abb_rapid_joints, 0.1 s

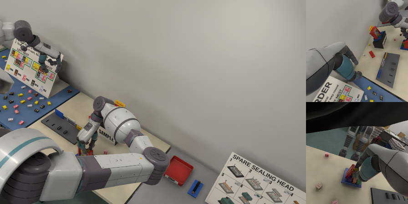R joints 75 30 -86 98 104 -95 -98, 468 -38 95, -6 -8 -100, -98 21 4, 1, tips 21 41 153, 24 71 155, 9 55 81. L joints 91 77 -80 112 92 -54 -7, 618 356 319, 0 0 -100, -76 65 0, 16, tips 22 -32 153, 23 -84 155, 9 -54 93. Torso joints 546. Base. Camera -224 -643 1274, 69 30 -66, 53 -83 17
T_ROB_R: MoveAbsJ [75.2,30.1,-85.6,98.5,104.0,-95.3,-97.6], vmax, fine, tool0;
T_ROB_R: g_MoveTo 1.3;
T_ROB_R: Set_thumb [20.9,41.3,153.0];
T_ROB_R: Set_index [24.2,71.3,155.0];
T_ROB_R: Set_middle [9.0,54.7,81.5];
T_ROB_L: MoveAbsJ [91.0,77.2,-79.8,112.4,91.7,-53.8,-6.5], vmax, fine, tool0;
T_ROB_L: g_MoveTo 16.3;
T_ROB_L: Set_thumb [21.6,-32.3,153.3];
T_ROB_L: Set_index [23.2,-83.6,155.3];
T_ROB_L: Set_middle [8.6,-54.4,92.6];
Set_torso [546.4];
Set_base [0.0,0.0,0.0];

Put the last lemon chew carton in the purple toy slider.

T_ROB_R: g_MoveTo 2.2;
T_ROB_R: Set_thumb [22.0,40.3,153.0];
T_ROB_R: Set_index [24.3,71.5,154.7];
T_ROB_R: Set_middle [9.0,54.7,81.3];
T_ROB_L: Set_thumb [21.5,-32.2,153.3];
T_ROB_L: Set_index [23.1,-83.6,155.3];
T_ROB_L: Set_middle [8.5,-54.9,92.4];
Set_base [-0.1,0.1,0.0];
